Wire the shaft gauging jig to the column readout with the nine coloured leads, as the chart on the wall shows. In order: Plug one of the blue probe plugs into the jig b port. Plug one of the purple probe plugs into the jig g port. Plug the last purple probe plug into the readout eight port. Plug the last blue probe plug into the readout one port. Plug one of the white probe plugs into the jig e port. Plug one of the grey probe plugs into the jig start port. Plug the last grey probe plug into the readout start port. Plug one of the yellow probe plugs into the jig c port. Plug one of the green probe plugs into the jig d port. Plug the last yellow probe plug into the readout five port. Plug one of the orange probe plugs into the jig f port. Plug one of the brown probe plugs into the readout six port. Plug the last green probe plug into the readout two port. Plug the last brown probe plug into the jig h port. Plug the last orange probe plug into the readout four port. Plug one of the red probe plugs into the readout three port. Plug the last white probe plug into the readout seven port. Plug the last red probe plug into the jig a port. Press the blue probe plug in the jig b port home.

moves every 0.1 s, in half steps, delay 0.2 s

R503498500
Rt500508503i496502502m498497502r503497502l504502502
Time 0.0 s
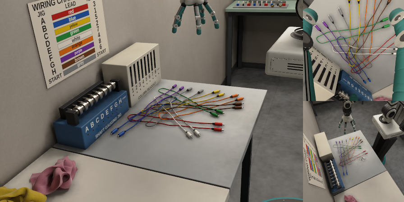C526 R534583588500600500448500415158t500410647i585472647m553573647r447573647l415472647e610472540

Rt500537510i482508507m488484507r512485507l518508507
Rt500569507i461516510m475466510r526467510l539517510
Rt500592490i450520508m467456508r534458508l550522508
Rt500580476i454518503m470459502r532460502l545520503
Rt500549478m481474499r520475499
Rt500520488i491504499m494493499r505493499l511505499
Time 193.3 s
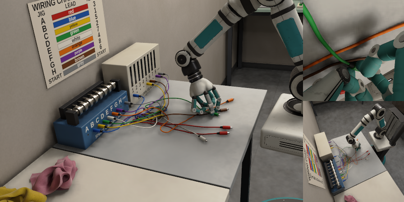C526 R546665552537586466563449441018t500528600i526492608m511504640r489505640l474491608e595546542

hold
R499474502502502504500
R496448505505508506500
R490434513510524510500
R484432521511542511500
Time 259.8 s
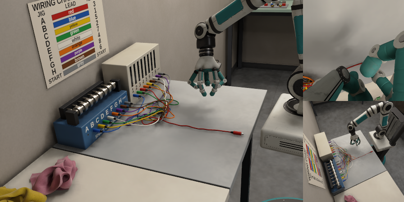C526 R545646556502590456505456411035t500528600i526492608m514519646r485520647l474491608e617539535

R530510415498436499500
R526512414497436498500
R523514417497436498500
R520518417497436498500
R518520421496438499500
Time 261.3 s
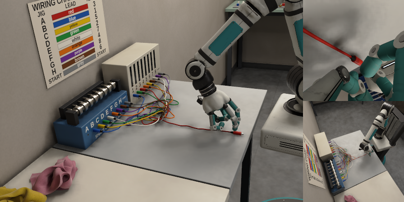C526 R556661514546587479579450464035t500528600i526492608m514519646r485520647l474491608e606541528

R500522500
R502518501
R502510501
hold
hold
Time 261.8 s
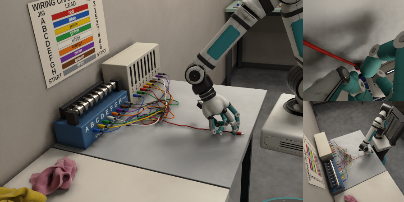C526 R556665514546586479578450463035t500528600i526492608m514519646r485520647l474491608e602542528

hold
Rm495493500r505494500
Rm490487492r510487492
Rm490486491r510487492
R502500501m490487491r510487491
Rm487490490r513490490
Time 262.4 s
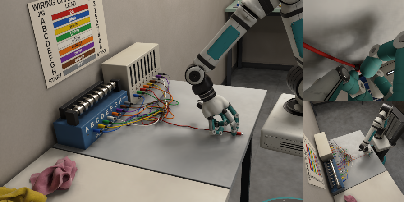C526 R555665514546586479578450463025t500528600i526492608m511512644r488513645l474491608e602542528

Rm484493489r516492490
Rm483496490r517495490
Rm483498492r517497492
hold
hold
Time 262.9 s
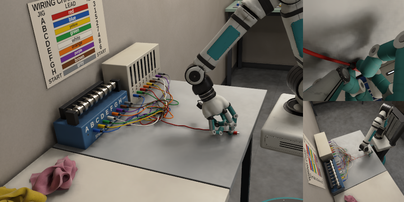C526 R555665514546586479578450463019t500528600i526492608m511504640r489506641l474491608e602542528

R497476500502504504500
R492450501504510508500
R480436503506524512500
R466434504506542512500
R458440503507552510500
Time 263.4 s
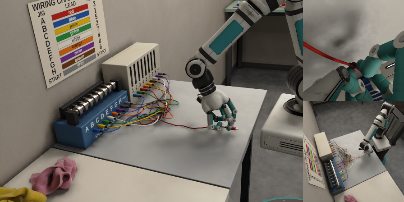C526 R554659514541589478578454458019t500528600i526492608m511505640r489506641l474491608e607541528

R453450502508554509500
R450456502510554507500
R449460501508554506500
R446466499508556506500
R444470497508556503500
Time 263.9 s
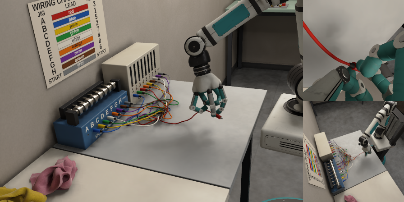C526 R540644514520594471552465422019t500528600i526492608m511505640r489506641l474491608e618539528

R442474496506556502500
R440476497506556502500
R441480495506556502500
R441484495504556501500
R439486494504556501500
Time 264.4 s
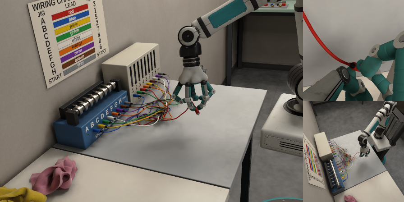C526 R522637513501596472500472404019t500528600i526492608m511505640r489506641l474491608e616539528

R436486491502556501500
R436490491502556501500
R436494491500556500500
R434496490499556502500
R434498490498556503500
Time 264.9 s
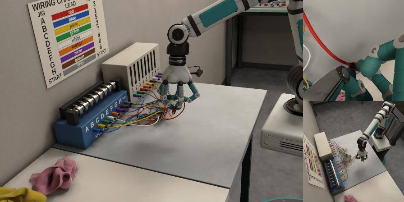C526 R505635511489597477456475414019t500528600i526492608m511505640r489506641l474491608e610540528

R434500487498554503500
R434502487499554504500
R434506487498556506500
R433508486497556508500
R433510486496554509500
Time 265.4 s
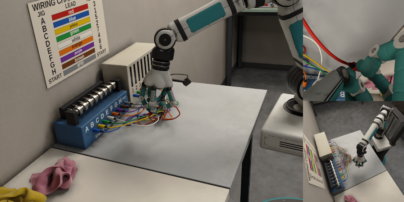C526 R484636508476596486417472452019t500528600i526492608m511505640r489506641l474491608e596544525

R431514488497554510500
R431516488497554510500
R433518486499554512500
R433522486500554513500
R431526488502552514500
